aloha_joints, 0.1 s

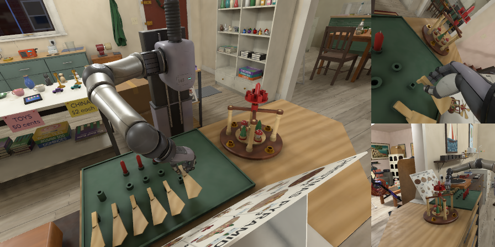R joints 102 52 61 71 -38 -70 -85, 522 -221 77, -4 0 -100, 1 100 0, 9, tips 13 26 104, 20 48 105, 6 47 105, -9 34 51. Torso joints 744. Base. Camera 869 -360 485, -76 35 -54, 46 89 -7
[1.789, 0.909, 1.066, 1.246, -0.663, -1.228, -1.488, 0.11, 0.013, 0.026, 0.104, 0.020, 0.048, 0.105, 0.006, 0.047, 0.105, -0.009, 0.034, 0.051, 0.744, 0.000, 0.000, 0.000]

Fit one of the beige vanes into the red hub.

[1.895, 0.882, 1.077, 1.312, -0.664, -1.251, -1.359, 0.00, 0.013, 0.031, 0.102, 0.019, 0.045, 0.104, 0.006, 0.044, 0.104, -0.009, 0.035, 0.050, 0.744, 0.000, 0.000, 0.000]
